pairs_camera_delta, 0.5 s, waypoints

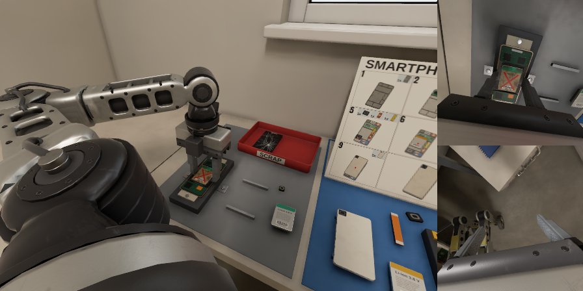R 403 374 -144, 0 83 56, 47 50 -73, 110. L -33 63 509, 0 83 56, 88 27 -39, 51. Base. Head 62 34. Camera 373, 0 -83 -56

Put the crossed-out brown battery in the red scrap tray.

R: position x=+0 y=+0 z=+0 | L: position x=+2 y=-8 z=-4 grip=-22 | base forward=+0 left=+0 turn_left=+0.0
